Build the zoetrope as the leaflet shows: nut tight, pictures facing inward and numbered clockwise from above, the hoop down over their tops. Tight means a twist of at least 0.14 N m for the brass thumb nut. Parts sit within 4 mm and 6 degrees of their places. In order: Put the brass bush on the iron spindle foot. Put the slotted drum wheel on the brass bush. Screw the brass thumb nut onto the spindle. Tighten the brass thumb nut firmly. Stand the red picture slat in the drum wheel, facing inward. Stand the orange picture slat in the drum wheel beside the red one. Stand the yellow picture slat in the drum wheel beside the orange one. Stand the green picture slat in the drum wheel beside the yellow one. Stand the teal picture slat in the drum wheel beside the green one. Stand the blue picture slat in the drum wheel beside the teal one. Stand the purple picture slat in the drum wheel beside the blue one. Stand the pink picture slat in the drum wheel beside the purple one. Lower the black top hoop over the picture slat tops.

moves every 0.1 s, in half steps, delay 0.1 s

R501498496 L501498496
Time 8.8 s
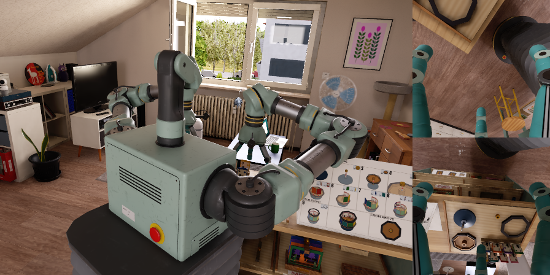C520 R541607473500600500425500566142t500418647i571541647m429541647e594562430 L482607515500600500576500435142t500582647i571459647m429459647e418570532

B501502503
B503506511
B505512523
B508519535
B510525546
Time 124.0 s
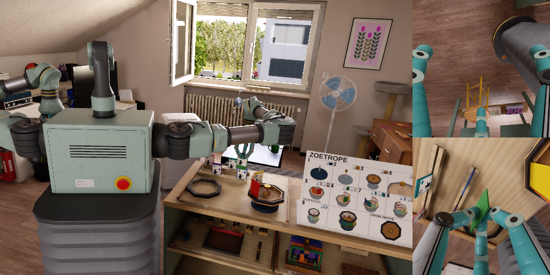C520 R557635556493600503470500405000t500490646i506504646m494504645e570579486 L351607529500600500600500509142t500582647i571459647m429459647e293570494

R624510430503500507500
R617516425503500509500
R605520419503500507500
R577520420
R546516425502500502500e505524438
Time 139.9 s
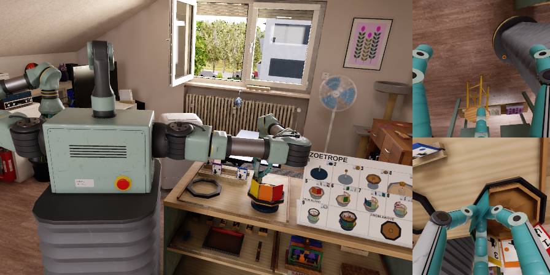C520 R565645535497600507548507413009t500485647i510506646m490506646e573585460 L351607529500600500600500509142t500582647i571459647m429459647e293570494

Ri505503501
hold
Rt500501500
R499494496i501500500
R499486496
R498460498494500499500
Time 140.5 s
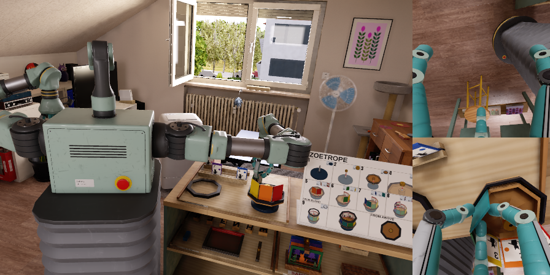C520 R565645535497600507548507413023t500481646i517510647m483510646e573585460 L351607529500600500600500509142t500582647i571459647m429459647e293570494

R495436505489504496500
R485440530487522496500
R474460558489540496500
R465486583492556499500
R459504594496564499500
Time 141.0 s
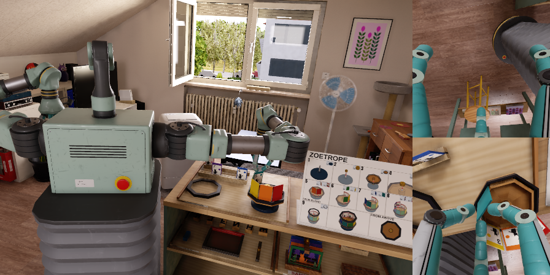C520 R563637540500600501537501407023t500481646i517510647m483510646e573582471 L351607529500600500600500509142t500582647i571459647m429459647e293570494

R459518596498566500500
R459530594500568500500
R459540594502566500500
R460548590502564500500e466498600 Le502500502
R467550575502554498500
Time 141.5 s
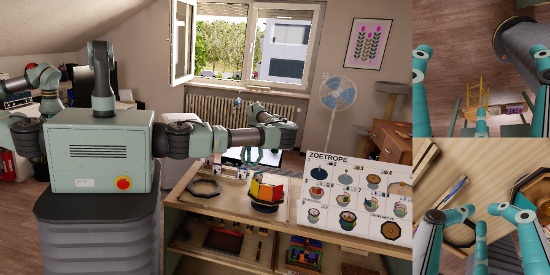C520 R556642559499600500494500400023t500481646i517510647m483510646e568581491 L351607529500600500600500509142t500582647i571459647m429459647e293570494

R474548556500540498500
R484534532502524498500
hold
hold
hold
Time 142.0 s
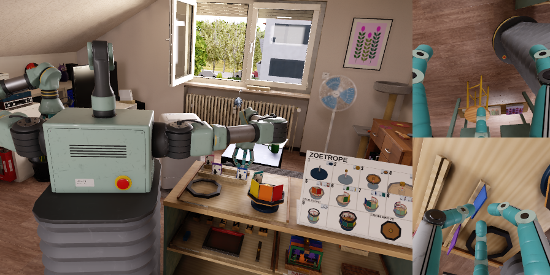C520 R552650568500600500472500404023t500481646i517510647m483510646e565582499 L351607529500600500600500509142t500582647i571459647m429459647e293570494

hold
R498498500500500500500
hold
hold
R500514498t500504500i496498500m503498500
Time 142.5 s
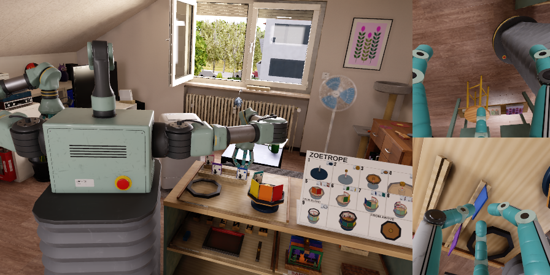C520 R552650568500600500472500404023t500481646i517510647m483510646e565582499 L351607529500600500600500509142t500582647i571459647m429459647e293570494

R501530496m504498500
R501540496t500505500i496498500m504498500
R498538498t500505500i496497500m504498500
R498526500t500504500i496497500m504498500
Rt500505500i495497500m504498500
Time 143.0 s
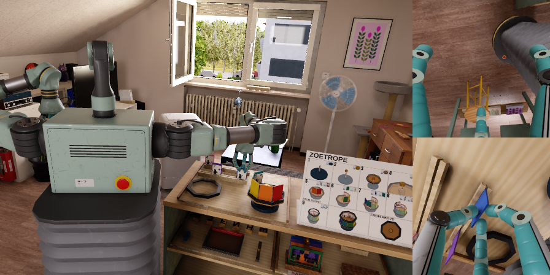C520 R552656568500600500472500404011t500488646i512507647m488507647e565584500 L351607529500600500600500509142t500582647i571459647m429459647e293570494

Rt500505500i495497500m504497500
Rt500499500i500500499m504497500
Ri501500499m505497499
Rt500499499m505496499
Rt500506498i496497498m503498498
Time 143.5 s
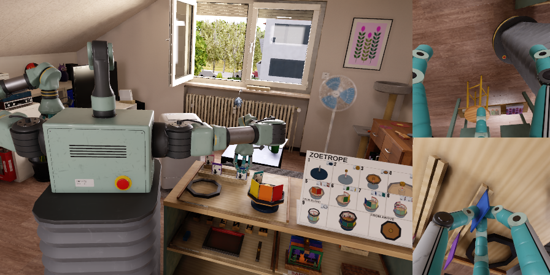C520 R552657568500600500472500404005t500488647i510506646m493504647e565584500 L351607529500600500600500509142t500582647i571459647m429459647e293570494

Rt500511495i489493494m507495494
Rt500515493i484491491m512491491
Rt500514493i486491491m514490490
R498494498
R498476498i487491491
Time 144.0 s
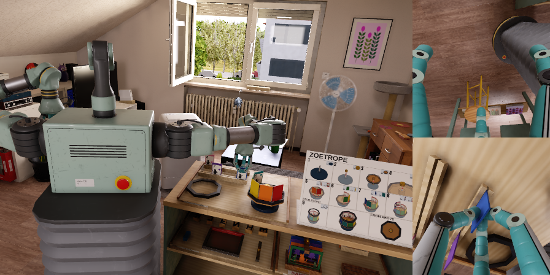C520 R552657569500600500472500404000t500491646i506505645m494505646e565584500 L351607529500600500600500509142t500582647i571459647m429459647e293570494

R501452494m513490491
R513426484500502502500
R530412467501502504500
R558420445503502509500
R580440425504502511500
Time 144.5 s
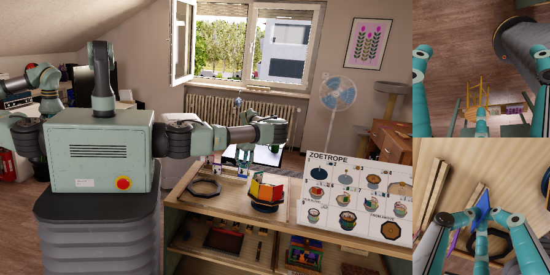C520 R555647566499600501471500404000t500491646i506505645m494505646e567581494 L351607529500600500600500509142t500582647i571459647m429459647e293570494

R597458409504502513500
R602468404504504513500
R599474399504504513500
R587480397504502511500
R561490403503502509500
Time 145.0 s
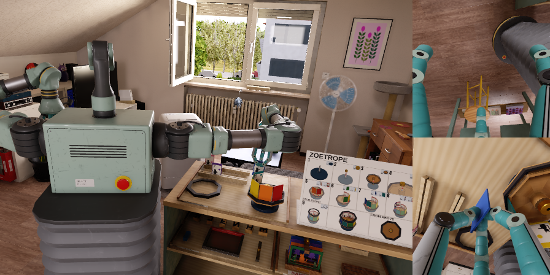C520 R575639547490599504469501405000t500491646i506505645m494505646e572582475 L351607529500600500600500509142t500582647i571459647m429459647e293570494

R535498415m512489491
R514500442
hold
hold
hold
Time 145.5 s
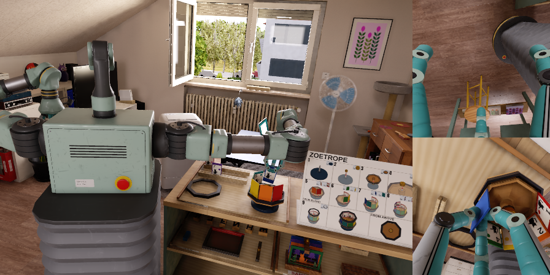C520 R579639537488599505468501405000t500491646i506505645m494504646e573583464 L351607529500600500600500509142t500582647i571459647m429459647e293570494

hold
hold
R499504496502498498500e498506500
R499512496505496497500e499508496
R499516496e499510496
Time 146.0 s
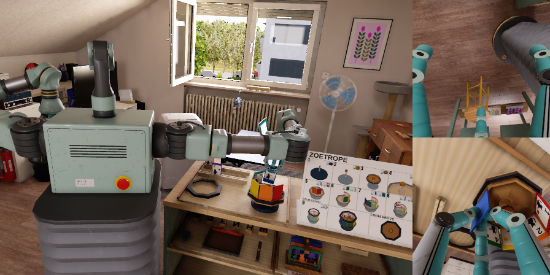C520 R579640536488599505469501405000t500491646i506505645m494504646e573583464 L351607529500600500600500509142t500582647i571459647m429459647e293570494

R498516498
R502510498
R505508497500500498500
R500506498499502492500
R492508499497502483500
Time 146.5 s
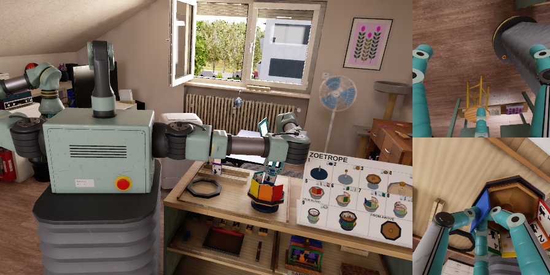C520 R580643536490599506470503405000t500491646i506505645m494504646e573584463 L351607529500600500600500509142t500582647i571459647m429459647e293570494

R484510499496500479500
R480510501498496477500
R475506502499484484500
R473502501500470490500
R471498501501458496500
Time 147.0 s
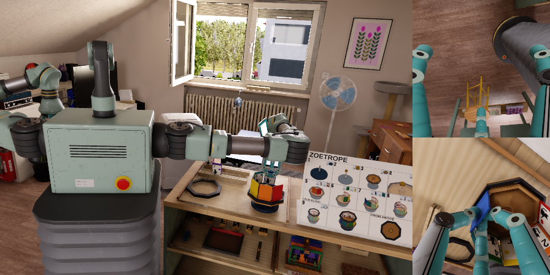C520 R577645537501600504474504404000t500491646i506505645m494504646e573584464 L351607529500600500600500509142t500582647i571459647m429459647e293570494

R471496501502452498500m511489492
R470498499502450500500
R470498497502448500500
R468496495502448500500
R469496493502448500500
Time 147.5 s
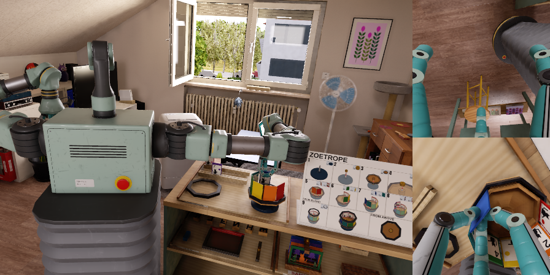C520 R572645537501600505506505400000t500491646i505505645m494504646e573584463 L351607529500600500600500509142t500582647i571459647m429459647e293570494

R469496491502448500500
R471498489502448500500
R474498487502450500500i487490490e499504496
R476498488500454502500i487491491e499506496
R481496491500468502500
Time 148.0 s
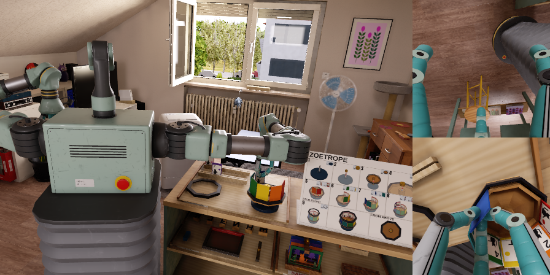C520 R566645535498600506542507410000t500491646i505505645m494504646e573584461 L351607529500600500600500509142t500582647i571459647m429459647e293570494

R489496494
hold
R498498498500498500500
hold
hold
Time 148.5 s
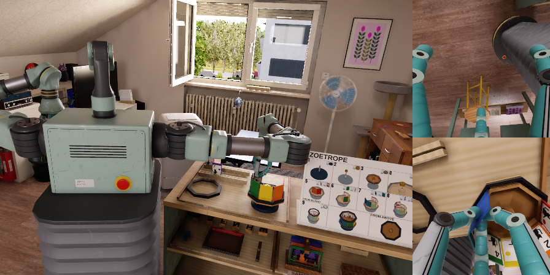C520 R565645535497600506549507413000t500491646i505505645m494504646e573584461 L351607529500600500600500509142t500582647i571459647m429459647e293570494

hold
hold
R499496496t500507496i493495496m505494496
Rt500501500i499500500m501500500
Rt500499500i501501500m499501500
Rt500498500i502501500m498501500
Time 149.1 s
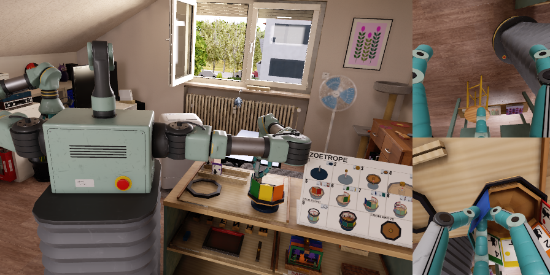C520 R565645535497600506549507413004t500489647i507506646m493506647e573584461 L351607529500600500600500509142t500582647i571459647m429459647e293570494

Rt500497499i503501499m497501499
Rt500492499i507503500m492504500
Rt500492500i508503501m492504500
Rt500495500i507503501
Rt500499500
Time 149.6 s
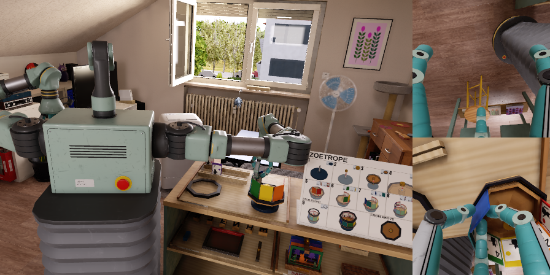C520 R565645535497600506549507413021t500480646i515509646m484509646e573584461 L351607529500600500600500509142t500582647i571459647m429459647e293570494

hold
R498494498
R499492496
R499474496498500498500
R498450498492500497500
R484440511491508494500
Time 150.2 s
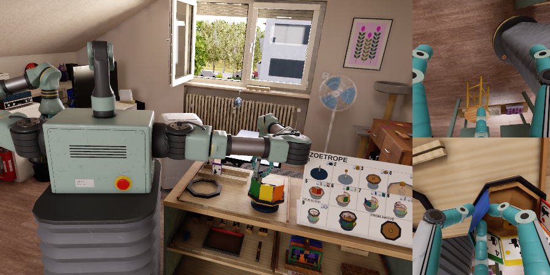C520 R565642534498600505549505413022t500480646i516510646m484510646e573584461 L351607529500600500600500509142t500582647i571459647m429459647e293570494

R459450538489520496500
R435472560492532497500
R418494577494542499500
R410508584498546500500
R408516586500548500500
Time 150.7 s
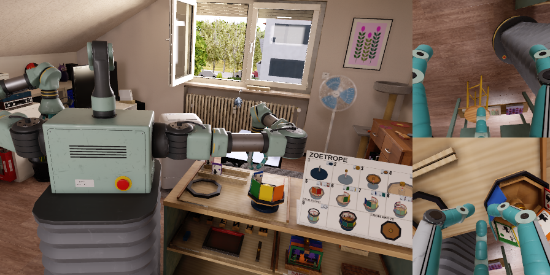C520 R556637544500600500534500406022t500480646i516510646m484510646e572582477 L351607529500600500600500509142t500582647i571459647m429459647e293570494

R408520586500548500500
R408522584500548500500
R406524583500548500500
R406526585502548500500e456504612
R406526585502548500500
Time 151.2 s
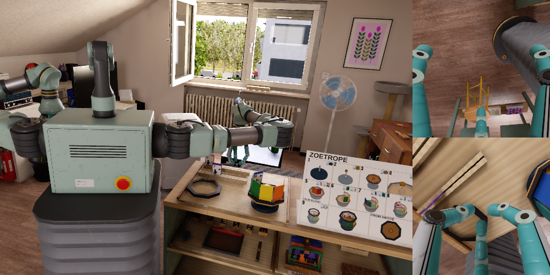C520 R539642561500600499503499400022t500480646i516510646m484510646e565582498 L351607529500600500600500509142t500582647i571459647m429459647e293570494

R408526586502548500500
R418528573502542500500
R437530556502532500500
R459528536502522500500
hold
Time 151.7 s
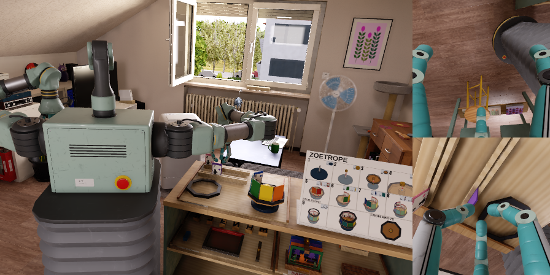C520 R522648576500600500474500404022t500480646i516510646m484510646e556584514 L350607529500600500600500509142t500582647i571459647m429459647e293570494

R491508507
hold
hold
hold
hold
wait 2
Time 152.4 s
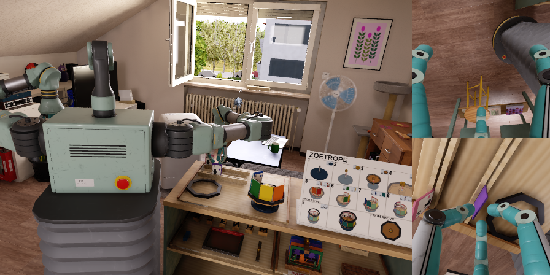C520 R521650577500600500471500404022t500480646i516510646m484510646e555585515 L351607529500600500600500509142t500582647i571459647m429459647e293570494

R502498498
hold
hold
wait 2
R499514496t500505500i497498500m503498500
R499530496
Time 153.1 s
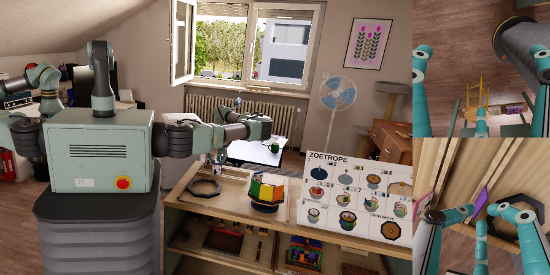C520 R521650578500600500471500404021t500482646i516510646m484509646e555585515 L351607529500600500600500509142t500582647i571459647m429459647e293570494

R499540496t500505500m503498500
R498540498t500505500i497498500m504498500
R500526500t500505500i497498500m504498500
Rt500505500i497498500m504498500
Rt500505500i497498500m504497500
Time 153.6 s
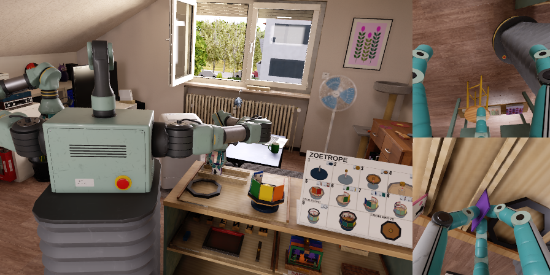C520 R521657577500600500471500404008t500490647i511507646m490507647e555588515 L351607529500600500600500509142t500582647i571459647m429459647e293570494

Rt500499500i501500500m504497500
Ri501500500m504496500
Rt500506497i495496497m505496497
Rt500513494i488493494m509494493
Rt500516492i484491491m513491490
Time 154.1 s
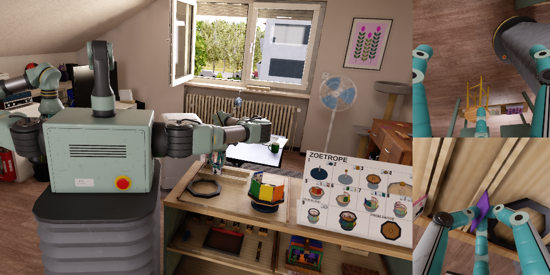C520 R521657578500600500471500404002t500491646i508506645m494506646e555588516 L351607529500600500600500509142t500582647i571459647m429459647e293570494

Ri488491492
Ri490491493m511490491
R499494496m511489491
R498472498498500500500t500513493i491490493
R503448494
R523424484
R550416468500500502500
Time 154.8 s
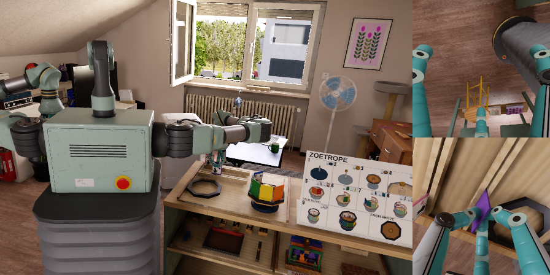C520 R522653577500600500471500404000t500492646i507505645m495505645e556586515 L351607529500600500600500509142t500582647i571459647m429459647e293570494

R584430450501500504500i491490493m510489492
R609452436503500507500
R625470424503500509500
R633478422503500509500
R633480422503502509500i492489493m509488492
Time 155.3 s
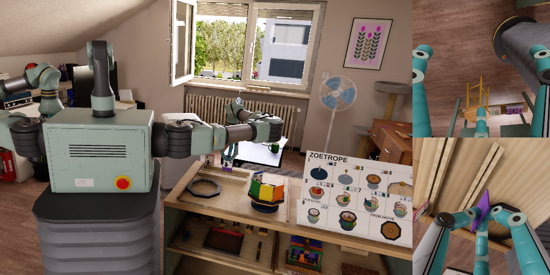C520 R542642566496600501471500404000t500491646i507505645m495505645e566582498 L351607529500600500600500509142t500582647i571459647m429459647e293570494

R633480422503502509500
R633480422503502507500
R632482419503500507500
R628484415503500507500
R617486409503502507500
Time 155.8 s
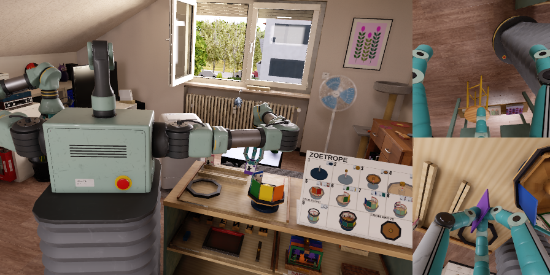C520 R565639553491600503470500404000t500491647i507505645m494505645e572581478 L351607529500600500600500509142t500582647i571459647m429459647e293570494

R587494410
R553500416e510504431
R522502441t500514492i493489493m508488492e506506452
R508500465e504506476
Re501504494
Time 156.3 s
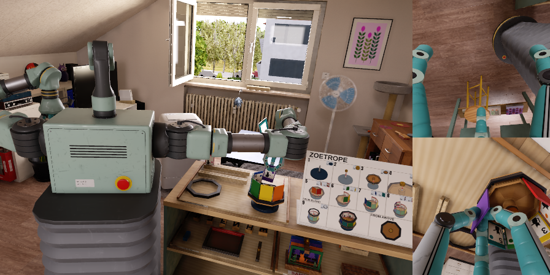C520 R579639537488599504470501405000t500491647i507504644m494505645e573582465 L351607529500600500600500509142t500582647i571459647m429459647e293571494

hold
R498498498t500515492i494489494m507488493
hold
hold
R497504495502500498500
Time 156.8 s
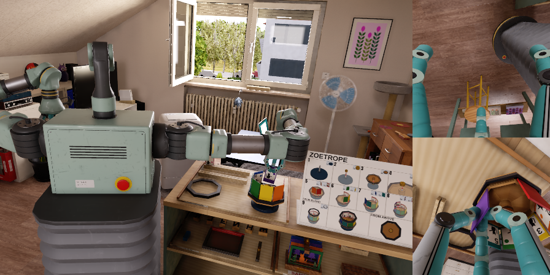C520 R580639537489599504470500405000t500491647i507504644m494504645e573582465 L351607529500600500600500509142t500582647i571459647m429459647e294571494

R497512495505502497500
R497516495
R497516495504502499500i495489495m506488494
R501510496
R505506497502502498500
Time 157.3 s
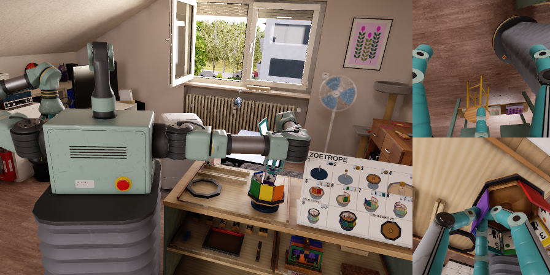C520 R580642536490599507469503405000t500491647i507504645m494504645e573582463 L351607529500600500600500509142t500582647i571459647m429459647e294571494

R500506498499502492500
R492510499499502484500
R484512499498500479500
R480510501498496479500
R475506502499484484500t500514493i488493492m513492491
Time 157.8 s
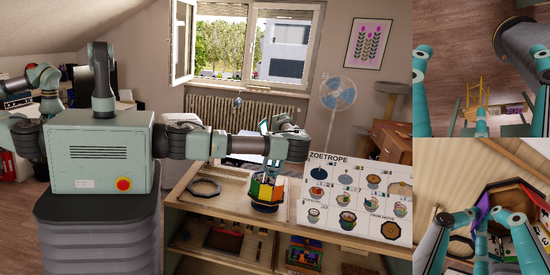C520 R579644536499600506469505405000t500491647i507504645m494504645e573582463 L351607529500600500600500509142t500582647i571459647m429459647e294571494

R473502503500470490500
R471498501501460496500
R471496501502454498500
R472496499502450500500
R470496497502448500500
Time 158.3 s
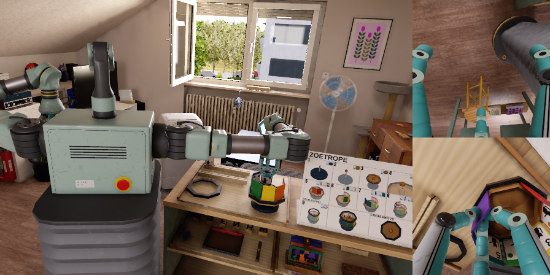C520 R573645537502600506496506400000t500492647i506506645m495505645e573582463 L351607529500600500600500509142t500582647i571459647m429459647e294571494

R468498495502448500500
R469496493502448500500
R471496491502448500500e501506496 Le500500502
R471496489502450500500m512490491
R474496487502452500500
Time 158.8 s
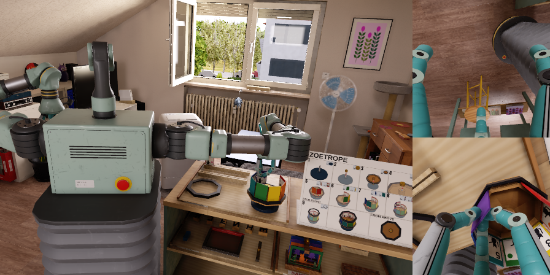C520 R568645536499600508530508405000t500492647i506506645m495505645e573582462 L351607529500600500600500509142t500582647i571459647m429459647e294571494

R476498488500456500500
R484498489500468502500
hold
hold
hold
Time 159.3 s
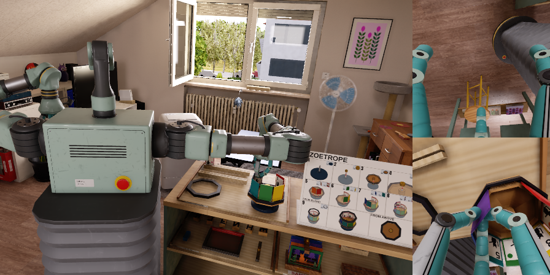C520 R565645535497600507546508412000t500492647i506506645m495505645e573582460 L351607529500600500600500509142t500582647i571459647m429459647e293571494

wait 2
Rt500507496i494496496m506494495
Rt500501500i499500500m501500500
Rt500498500i501501500m499501500
Rt500497500i502501500m498501500
Rt500497499i503501499m497501499
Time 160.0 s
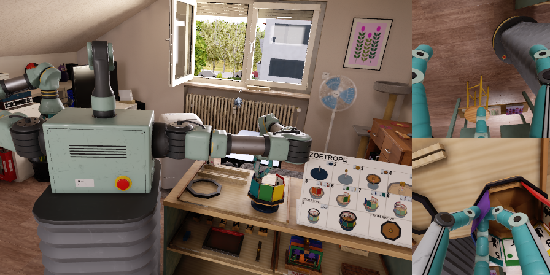C520 R565645535497600507546508412005t500489647i508507645m493507646e573582460 L351607529500600500600500509142t500582647i571459647m429459647e293571494

Rt500491499i508503500m493503500
Rt500492500i507503501m492503501
Rt500495500m493502501
Ri503501501
Ri502500501
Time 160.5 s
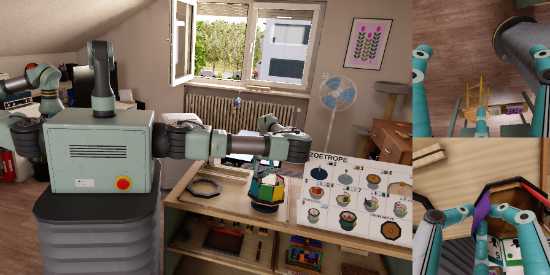C520 R565645535497600507546508412022t500481646i516510646m484510646e573582460 L351607529500600500600500509142t500582647i571459647m429459647e293571494

R499494496
R499490496m499500500
R499472496496500497500
R496444501489500494500
R480438523485506493500
R454454557487518496500
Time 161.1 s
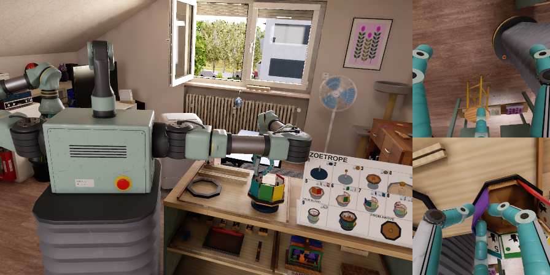C520 R565639535499600503546504411023t500481646i517510646m483510646e573581463 L351607529500600500600500509142t500582647i571459647m429459647e293571494

R428482589492528497500
R414502609496536497500
R407514616498538500500
R406516618500538500500
R406518618502538500500
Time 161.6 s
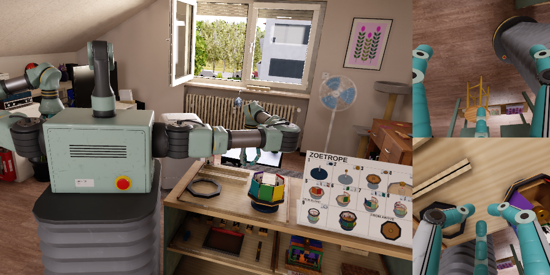C520 R550639555500600499526499403023t500481646i517510646m483510646e569582487 L351607529500600500600500509142t500582647i571459647m429459647e293571495

R406518618502538500500
R406518618502538500500
R404518619500538500500e424512635
R404518619500538498500e414510631
R404518619500540498500
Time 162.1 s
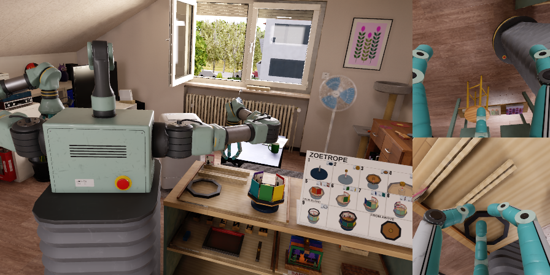C520 R532643579500600499500499400023t500481646i517510646m483510646e557585513 L351607529500600500600500509142t500582647i571459647m429459647e293570494

R406516618502540498500
R406516618502538498500
R417520603502534500500
R433526582502526500500
R456526553502518500500
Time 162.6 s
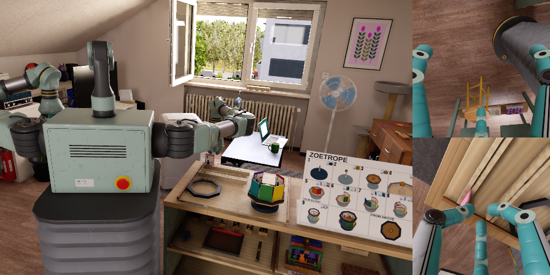C520 R515647601500600499476499403023t500481646i517510646m483510646e537587534 L350607529500600500600500509142t500582647i571459647m429459647e293571494

R477518526
hold
hold
hold
hold
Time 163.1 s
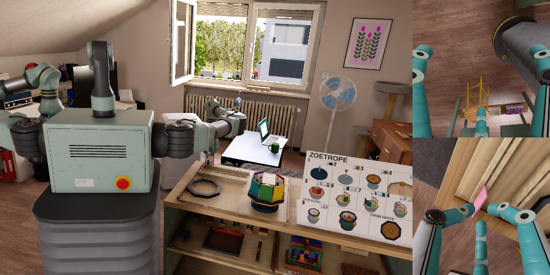C520 R512650604500600500472500404023t500481646i517510646m483510646e533589537 L351607529500600500600500509142t500582647i571459647m429459647e293571494

hold
R500514498t500505500i496498500m504498500
R500532498
R500542498500502500500t500505500i496497500m504498500
R500540498t500505500i496497500m504497500
R500526498t500504500i496497500m504497500
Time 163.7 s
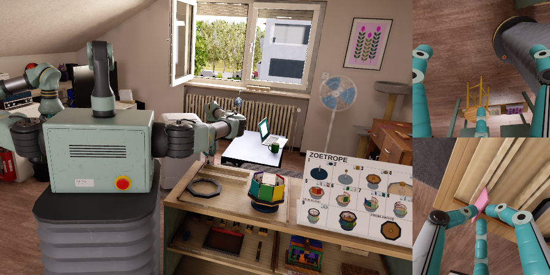C520 R513655605500600500471500404012t500487646i512507647m488507647e533592537 L350607529500600500600500509142t500582647i571459647m429459647e293571494

R500514498t500505500i496498500m504497500
Rt500499500i495497500m505498500
Rt500499500i501500500m505497500
Ri501500500m505497500
Rt500504499i496497498m503498498
